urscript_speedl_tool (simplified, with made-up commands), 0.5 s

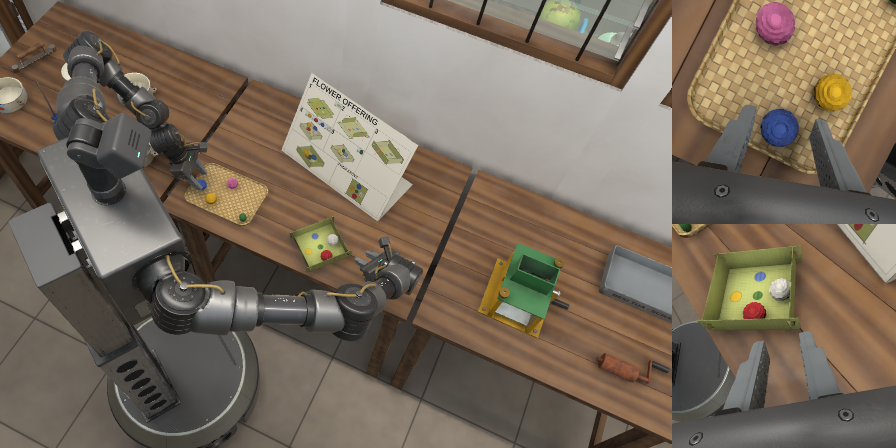R 169 1651 815, -45 67 59, 80 0 60, 28. L -346 1717 1118, 39 92 -7, -17 0 -99, 49. Base. Camera 1768, 5 87 49, 100 -5 0

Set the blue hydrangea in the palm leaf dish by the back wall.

right: speedl(in_tool([0.000, 0.000, 0.000, 0.00, 0.00, 0.00]), a=5)
right: rq_move(190)
left: speedl(in_tool([-0.014, 0.000, 0.033, 0.00, 0.00, 0.00]), a=5)
left: rq_move(155)
set_base([0.000, 0.000, 0.000])
